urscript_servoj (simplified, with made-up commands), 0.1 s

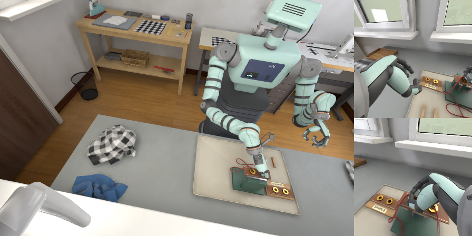R joints 52 13 -23 84 51 -73 76, 619 25 901, 3 65 -76, 100 -4 0, 0, tips 14 33 91, 16 44 92, 6 38 53. L joints 33 20 -5 138 60 -138 131, 487 187 997, 43 -48 -76, -74 -67 0, 9, tips 15 -24 90, 15 -55 91, 5 -36 62. Torso joints 219. Base. Camera 959 -380 1558, -65 -4 -76, -16 98 9
right: servoj([0.9048, 0.2295, -0.4094, 1.4600, 0.8845, -1.2730, 1.3348])
right: rq_move(255)
right: set_thumb([0.014, 0.033, 0.091])
right: set_index([0.016, 0.044, 0.092])
right: set_middle([0.006, 0.038, 0.053])
left: servoj([0.5707, 0.3555, -0.0918, 2.4148, 1.0435, -2.4071, 2.2942])
left: rq_move(226)
left: set_thumb([0.015, -0.024, 0.090])
left: set_index([0.015, -0.055, 0.091])
left: set_middle([0.005, -0.036, 0.062])
set_torso([0.219])
set_base([0.000, 0.000, 0.0000])

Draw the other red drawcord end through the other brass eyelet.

right: servoj([0.8944, 0.2298, -0.4128, 1.4535, 0.8776, -1.2550, 1.3227])
right: set_thumb([0.017, 0.043, 0.086])
right: set_index([0.018, 0.035, 0.086])
right: set_middle([0.006, 0.037, 0.053])
left: rq_move(225)
left: set_thumb([0.015, -0.024, 0.091])
left: set_index([0.015, -0.056, 0.091])
left: set_middle([0.005, -0.037, 0.062])
set_base([0.000, 0.000, 0.0001])
